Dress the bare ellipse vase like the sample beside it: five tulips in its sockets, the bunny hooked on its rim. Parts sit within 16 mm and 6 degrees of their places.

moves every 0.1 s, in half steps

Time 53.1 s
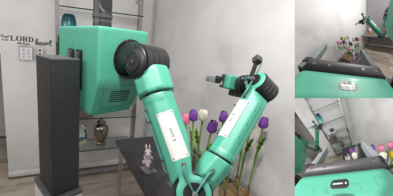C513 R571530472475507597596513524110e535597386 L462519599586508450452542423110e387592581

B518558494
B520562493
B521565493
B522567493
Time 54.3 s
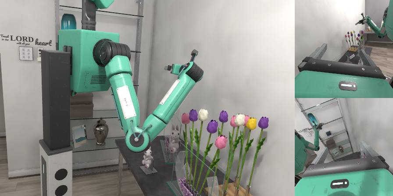C513 R537530548481507598598513518110e496597463 L437519682583507445447542426110e361592667

B520559493
B518556494
B516551495
B515546495
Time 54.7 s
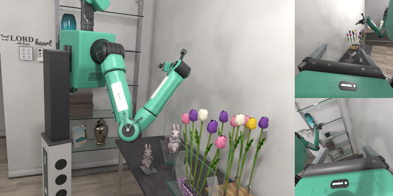C513 R529530569483507598598513516110e486597485 L431519704582507443446542427110e355592692

B513541495
B511535496
B509529497
B507522498
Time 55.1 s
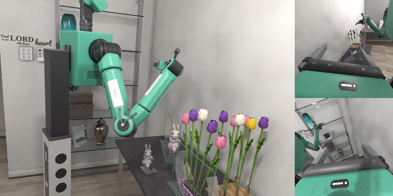C513 R524530582484507598598513515110e480597499 L427520718581507442445541428110e351592708

B505515499
B503508499
hold
hold
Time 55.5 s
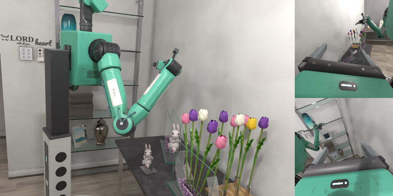C513 R523530584484507598598513515110e478597503 L427519721581507442445542428110e350592712

hold
hold
hold
hold
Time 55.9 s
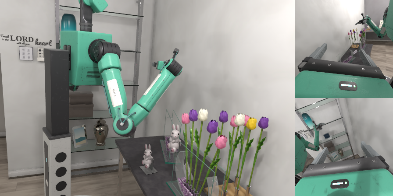C513 R523530584484507598598513515110e479597503 L427519720581507442445542428110e350592712

hold
R500498502500498502500
R500498508498498502500
R501500516495496503500e521496508
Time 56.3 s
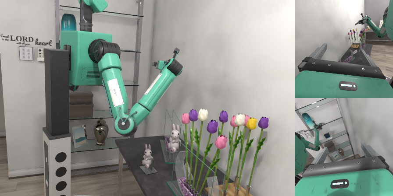C513 R524530586483508598598514516110e480597503 L427519720581507442445542428110e350592712

R499500524495494505500e528496514
R499500533492492507500e534492513
R500500537490492508500e541488511
R501500541488492508500e546486514
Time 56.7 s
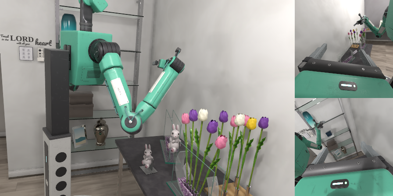C513 R524531593477513596596520520110e487595506 L427519721581507442445542428110e350592712

R501502545486492509500e552482515
R502502549484492509500e556476516
R501504553479492510500e562472517
R499506555476494509500e563466520
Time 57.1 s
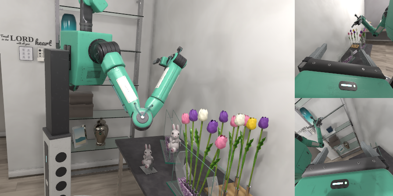C513 R524532605469524592593530523110e499590510 L427519720581507442445542428110e350592712

R498510557474496509500e564462518
R501512555472498508500e566456518
R503516554468500507500e566450516
R506520550466504507500e564444516
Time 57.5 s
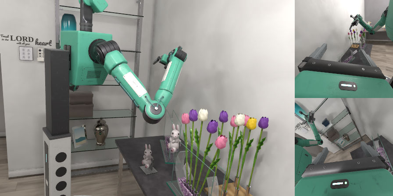C513 R525535617466542584590540516110e512581514 L427519720581507442445542428110e350592712

R509526545462508506500e563438513
R514530540460512504500e560432509
R520532531459516501500e556428506
R526536522459520500500e550426505
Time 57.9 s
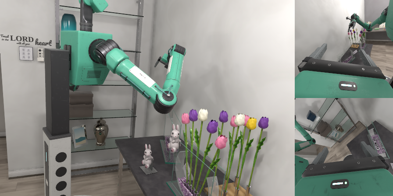C513 R528542625473565571590544495110e525567516 L427519721581507442445542428110e350592712

R536538512459526500500e545424499
R545538499460530498500e540420496
R556538487460534494500e534418493
R562538476461538492500e527420489
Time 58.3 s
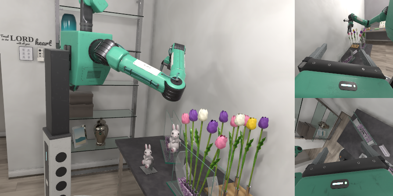C513 R539550626489584553586535463110e533550515 L427519721581507442445542428110e350592712

R569536464463544492500e521422488
R572532452465550493500e514424481
R578528439469558493500e508428479
R581526427471564494500e503432476
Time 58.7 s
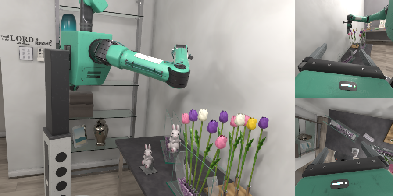C513 R556558615510595531565517426110e536534511 L427519721581507442445542428110e350592712

R579522419475568493500e499438477
R578518410480568490500e492442470
R574514403482568488500e490448471
R569510398484566488500e489454475
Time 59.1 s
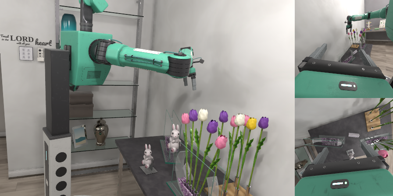C513 R573562597527596507521501402110e535522504 L427519720581507442445542428110e350593712

R563508395486564487500e487458473
R559506394489562483500e483464472 Le502498502
R551504396491558484500e481472473
R542502397491554484500e481476473
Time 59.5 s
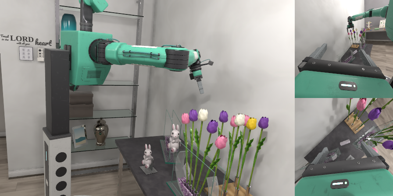C513 R586563575535593486477494403110e531514497 L427519720581507442445542428110e350592712

R535504401493552484500e482478478
R528504408495548485500e484480480
R522502415495542487500e484486480
R517500422495536487500e485490483
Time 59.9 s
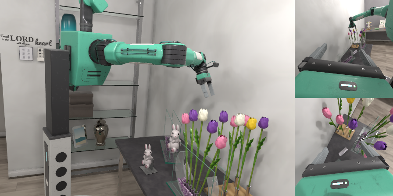C513 R593564556537588470445495417110e527510491 L427519720581507442445542428110e350593712

R513502431496532489500e489496485
R511502441498528489500e490498488
R506504450498524491500e492496490
R502502462497518493500e495498495
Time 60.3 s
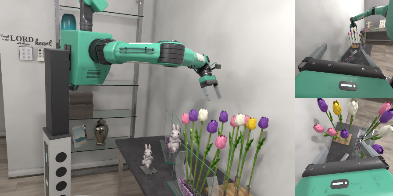C513 R595565544537585462430499429110e524509487 L427519720581508442445542428110e350592711

R502498472499514494500e497496497
R500498482499510496500
R498498489
hold
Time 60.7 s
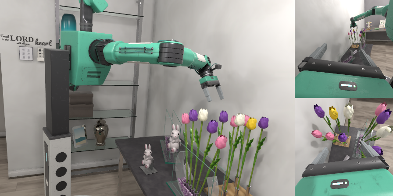C513 R596565541537584459425500433110e523509486 L427519720581507442445542428110e350592712

hold
hold
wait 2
R494496501
hold
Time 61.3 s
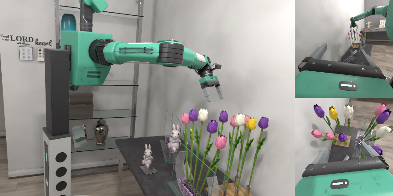C513 R596565541537584459426500433110e523509486 L427519720581508442445542428110e350592712

hold
hold
R498484518500500500462
R500470539
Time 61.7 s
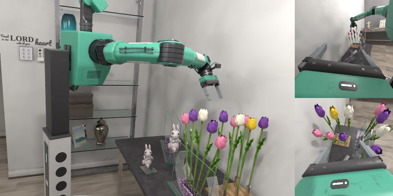C513 R596563543536584459426500433092e523509487 L427519720581508442445542428110e350592712

R502456560
R500446567
R487434561
R470430535e507472516
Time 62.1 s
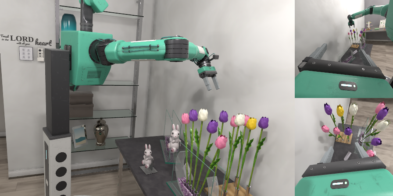C513 R594552556537584459426500433072e529504495 L427519721581507442445541428110e350592712

R458452485
R459486444
R482532431
R512566441
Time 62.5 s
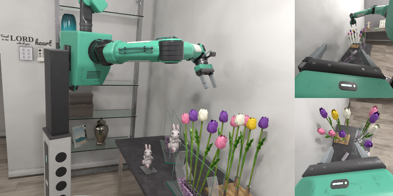C513 R589552546537584459426500433072e523506487 L426519720581507442445542428110e350593712

R532584458
R537584469
R532572476500500498500
R524562474
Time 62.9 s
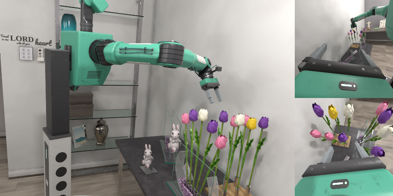C513 R597570540537584459425500433072e523510486 L428519721581508442445541428110e350593712

R515548477
R512536480e503496505
R506520489e505496505
hold
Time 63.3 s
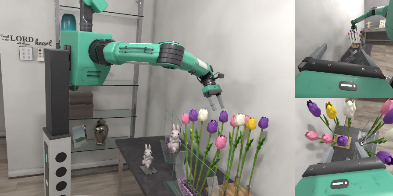C513 R600577536537584460426501433072e523510486 L427519720581508442445542428110e350592712

hold
hold
hold
hold
R506516489
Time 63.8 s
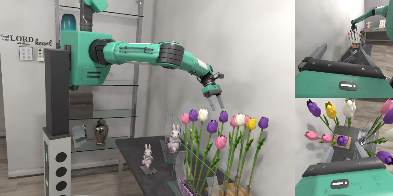C513 R600576536537584460426501433072e523511486 L427519720581507442445542428110e350592712

R517538479
R520550474
R520548474
R517540477
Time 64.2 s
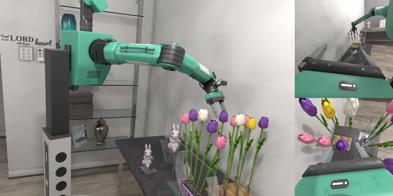C513 R604586532537584460425500433072e524512487 L427519720581508442445542428110e350592712

R512528484
R504514493
R498502498
hold
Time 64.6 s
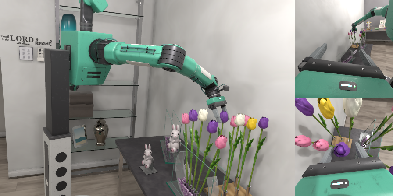C513 R606591530537584460426500433072e525513488 L427519720581508442445542428110e350592712

hold
R498498500500500500467
R498498500
hold
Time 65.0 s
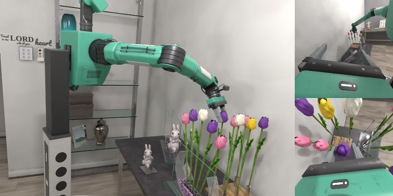C513 R606590530537584460426500433047e525513488 L427519720581508442445542428110e350592712

hold
hold
hold
R496472499
R496444499
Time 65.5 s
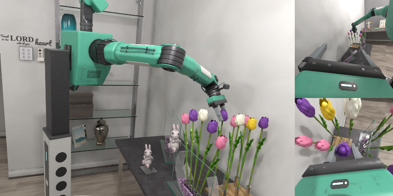C513 R606587530537584460426501433046e524513488 L427519720581508442445542428110e350592712

R496418499
R496404501500498500500
R489398512500486500500
R481402523498472500500
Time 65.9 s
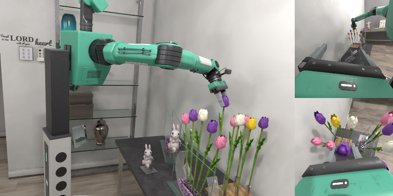C513 R605567531540584462430501428046e521511484 L427519720581508442445542428110e350592712

R475410530498464498500
R470416535498462498500
R467422538498462500500
R467424540498462500500
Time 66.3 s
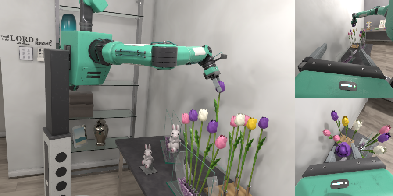C513 R599550538550583474453500412046e516512479 L427519720581507442445542428110e350592712

R467426540498462500500
R467430540500462500500
R467432540500462498500
R465434542500462498500
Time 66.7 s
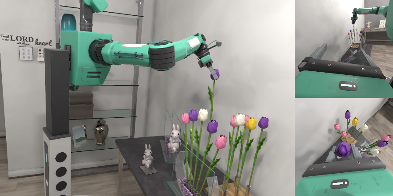C513 R592535547556582488480499402046e513512476 L427519720581507442445542428110e350592712

R463436541498462498500
R464436544498462500500
R464440545500462500500
R461444547500462498500
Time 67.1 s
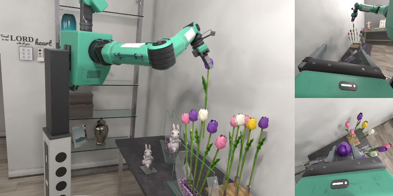C513 R584523556558581503508498400046e513511476 L427519720581508442445542428110e350592712

R461446549500462498500
R461448551500462498500e507480508 Le502500502
R458454554500462498500
R455456556500462498500
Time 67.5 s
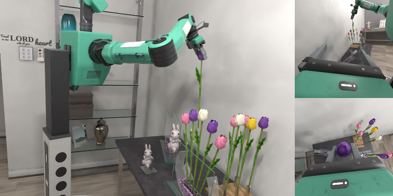C513 R576512567556581519535497406046e514508477 L427519720581508442445542428110e350592712

R455464560500462500500
R456470562500462498500
R456478564500462498500
R453484566502460498500
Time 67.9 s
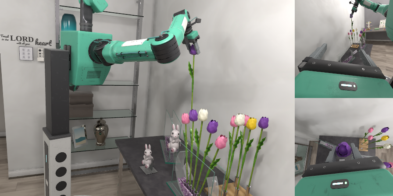C513 R566507580549580533560497420046e516504480 L427519720581508442445542428110e350592712

R453492568502462498500
R455498568500462498500e515480517
R457506569500462498500e514478519
R461512569502462500500
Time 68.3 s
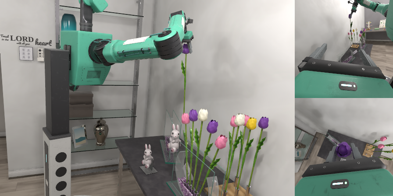C513 R557508595539580546580496440046e519500484 L427519720581507442445542428110e350592712

R463524568502462500500
R469532567502462498500
R476540562502462498500
R484548558500462498500
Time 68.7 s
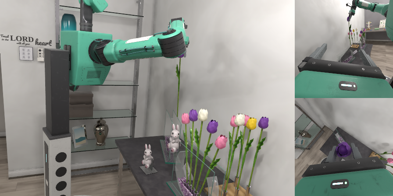C513 R551516609525579556593496464046e523499489 L427519720581507442445542428110e350592712

R491556553500462498500
R496562548502462498500e519504525
R501568541502462498500e518506522
R507572534502462498500
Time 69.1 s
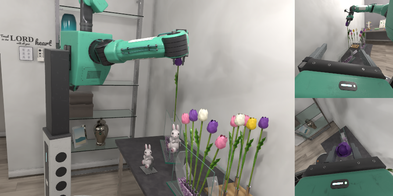C513 R551530619509579561600495492046e527500494 L427519720581507442445542428110e350593712

R512574531502462498500
R514576532502462500500
R512578531500462500500
R512582529500462498500
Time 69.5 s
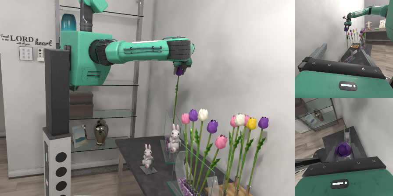C513 R554547626491578562598496520046e533504501 L427519720581508442445542428110e350593712

R511582527502464498500
R507580524502468498500e525522544
R503576517500478498500
R498570510500490498500
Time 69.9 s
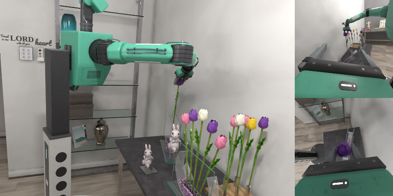C513 R556564631479578559592495539046e538509510 L427519721581508442445542428110e350592712

R497558505
R497542503
R498522502
hold
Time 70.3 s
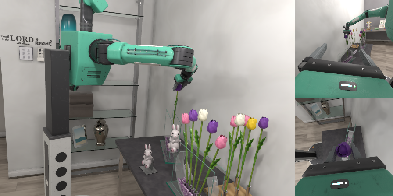C513 R556572632479577560592495539046e539513512 L427519720581508442445542428110e350593712

hold
hold
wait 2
R499498496
hold
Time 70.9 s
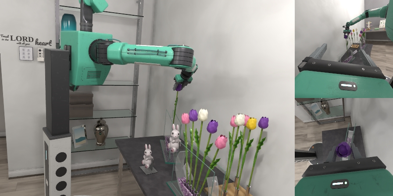C513 R556572632479578560592495539046e539513511 L427519720581507442445542428110e350593712

R498498498
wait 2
R501506494
R502514490
R502518492
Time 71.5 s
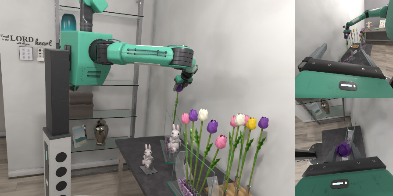C513 R556573632479578560592495539046e538513511 L427519721581507442445542428110e350593712

R500520498
R498520502
R498518502
R498510502
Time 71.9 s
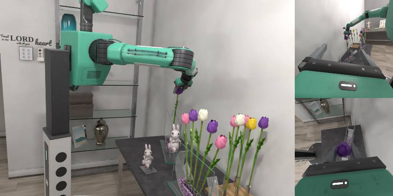C513 R556578632479578560592495539046e539515512 L427519720581507442445542428110e350593712

R498502500
hold
hold
R498514498502500500500
